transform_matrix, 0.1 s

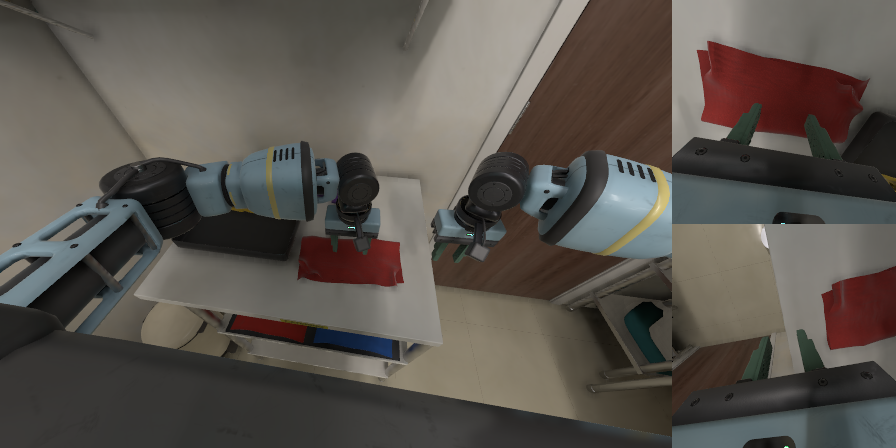R 481 -195 90, -1 0 -100, -3 100 0, 36. L 490 22 63, 0 0 -100, -4 100 0, 62. Base. Head 8 50. Camera 177 11 518, 64 9 -76, 15 -99 0
right matrix: -0.999 -0.035 -0.006 0.481 -0.035 0.999 0.005 -0.195 0.006 0.005 -1.000 0.090; gripper: 0.036
left matrix: -0.999 -0.041 0.000 0.490 -0.041 0.999 -0.001 0.022 0.000 -0.001 -1.000 0.063; gripper: 0.062
base: 0.000 0.000 0.000
head: 0.146 0.867

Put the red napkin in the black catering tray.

right matrix: -0.999 -0.034 -0.006 0.481 -0.034 0.999 0.004 -0.195 0.006 0.005 -1.000 0.090
left matrix: -0.999 -0.045 0.000 0.490 -0.045 0.999 -0.001 0.022 0.000 -0.001 -1.000 0.058
